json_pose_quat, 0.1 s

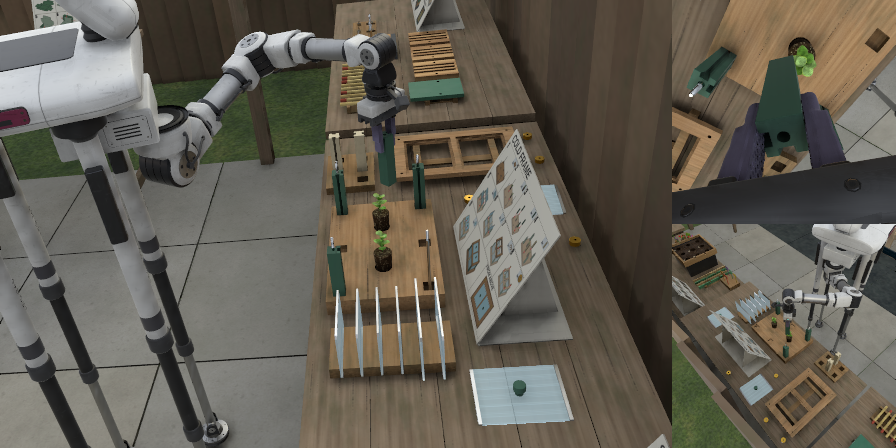R 727 -45 265, 0 0 -100, -86 -50 0, 28. Base. Camera 363 -1466 1058, 13 82 -56, 97 -23 -11
{"arm": {"position": [0.727, -0.045, 0.265], "rotation": [0.001, 0.867, -0.498, 0.000], "gripper": 0.028}, "base": [0.000, 0.000, 0.000]}

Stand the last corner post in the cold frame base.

{"arm": {"position": [0.728, -0.099, 0.282], "rotation": [-0.002, 0.904, -0.427, 0.005], "gripper": 0.000}}
